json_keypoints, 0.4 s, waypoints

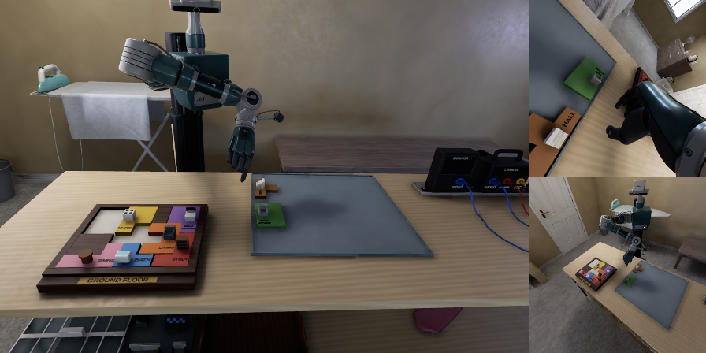R 570 -117 101, -8 -12 -99, 83 -56 0, 23, tips 15 20 124, 15 73 126, 6 43 74, -10 40 66, -21 39 59. Base. Camera 1285 -594 531, -70 55 -45, 60 80 4
{"arm": {"points": [579.9, -102.6, 220.1, 552.0, -104.5, 101.4, 588.0, -128.8, 101.2], "thumb": [14.9, 19.8, 124.5], "index": [15.4, 73.4, 125.8], "middle": [6.1, 43.2, 73.8], "ring": [-9.6, 39.8, 65.7], "little": [-21.2, 38.9, 59.4]}, "base": [0.0, 0.0, 0.000]}

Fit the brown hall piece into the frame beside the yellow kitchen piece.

{"arm": {"points": [560.8, -19.8, 200.3, 530.1, -24.5, 82.4, 566.2, -49.0, 82.0], "thumb": [15.0, 19.7, 124.5], "index": [15.3, 73.3, 125.8], "middle": [5.8, 43.5, 73.6], "ring": [-9.6, 39.8, 65.8], "little": [-20.5, 38.9, 58.6]}, "base": [0.1, 0.1, 0.000]}
